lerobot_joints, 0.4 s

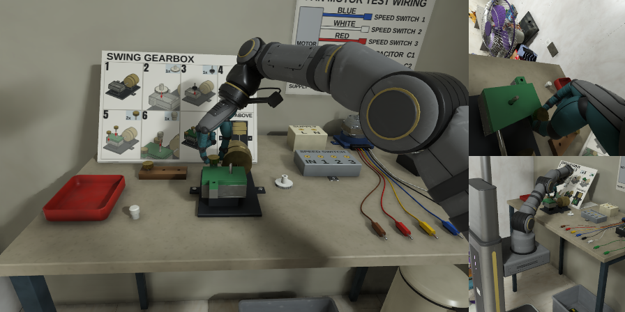R joints -24 47 5 44 34 90 -93, 466 320 941, 0 0 -100, -50 86 0, 11, tips 13 23 104, 13 54 105, 6 38 53. Torso joints 428. Base. Camera -33 319 1179, 90 -8 -42, -7 -100 4
{"j1.pos": -24.4, "j2.pos": 47.1, "j3.pos": 4.5, "j4.pos": 44.4, "j5.pos": 33.7, "j6.pos": 90.4, "j7.pos": -92.9, "grip.pos": 13, "thumb_x.pos": 13.0, "thumb_y.pos": 22.8, "thumb_z.pos": 104.3, "index_x.pos": 13.1, "index_y.pos": 54.2, "index_z.pos": 105.0, "middle_x.pos": 5.6, "middle_y.pos": 37.6, "middle_z.pos": 52.8, "t1.pos": 428.3, "forward.pos": 0.0, "left.pos": 0.0, "turn_left.pos": 0.0}

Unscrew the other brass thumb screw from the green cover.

{"j1.pos": -24.6, "j2.pos": 37.2, "j3.pos": 2.6, "j4.pos": 60.4, "j5.pos": 35.6, "j6.pos": 76.8, "j7.pos": -85.1, "grip.pos": 13, "thumb_x.pos": 13.3, "thumb_y.pos": 22.3, "thumb_z.pos": 104.2, "index_x.pos": 13.1, "index_y.pos": 55.3, "index_z.pos": 105.0, "middle_x.pos": 5.6, "middle_y.pos": 37.2, "middle_z.pos": 53.5, "t1.pos": 428.3, "forward.pos": 0.3, "left.pos": 0.2, "turn_left.pos": 0.0}
